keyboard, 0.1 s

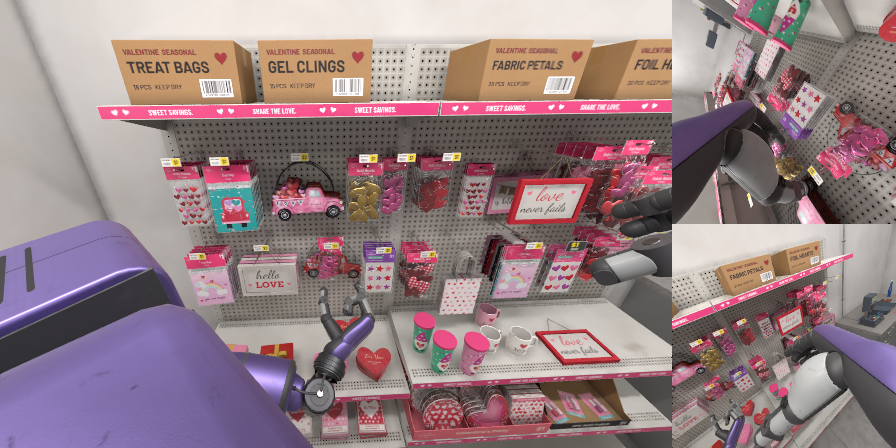R 355 156 281, -50 65 57, 76 1 65, 168, tips 26 -19 216, 37 182 218, 7 183 219, -22 184 213, -49 181 180. L 15 622 739, -23 -40 89, -96 -7 -28, 65, tips 27 -19 218, 26 -145 220, 10 -76 130, -17 -70 115, -37 -68 104. Camera 1816, 0 44 90, 100 1 0

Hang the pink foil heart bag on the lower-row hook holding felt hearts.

L> r1 s1
